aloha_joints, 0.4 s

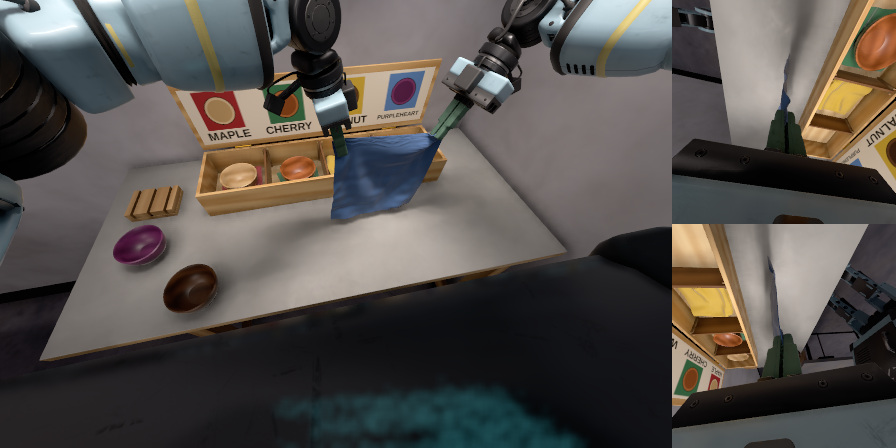R joints 135 50 -121 74 -40 84 89, 528 -317 267, -15 50 -85, -96 -28 0, 2. L joints 126 -1 -101 65 117 -75 -27, 520 -101 265, -1 -24 -97, 100 -1 -1, 2. Torso joints 464. Base. Head -12 55. Camera 147 -14 550, 56 -11 -82, -20 -98 0
[2.195, -0.024, -1.763, 1.136, 2.034, -1.302, -0.473, 0.02, 2.349, 0.878, -2.120, 1.296, -0.695, 1.463, 1.545, 0.02, 0.464, 0.000, 0.000, 0.000, -0.201, 0.967]

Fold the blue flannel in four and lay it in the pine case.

[2.170, -0.015, -1.774, 1.167, 2.009, -1.272, -0.455, 0.00, 2.325, 0.890, -2.123, 1.316, -0.708, 1.431, 1.537, 0.00, 0.464, 0.000, 0.000, 0.000, -0.201, 0.967]
